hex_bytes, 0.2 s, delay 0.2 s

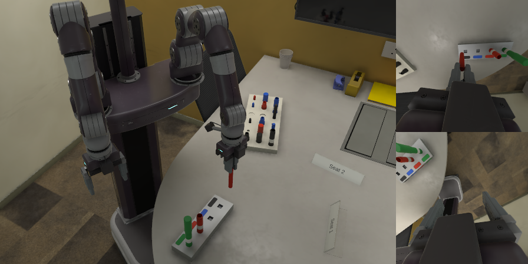R -283 866 776, 0 100 0, -84 0 -54, 94. L 96 937 902, 1 100 1, -75 1 -66, 12. Base. Camera 1184, -1 65 76, 100 1 0

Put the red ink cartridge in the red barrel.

80080080080080080000083CA5F80E7E880A84EFFF800800800
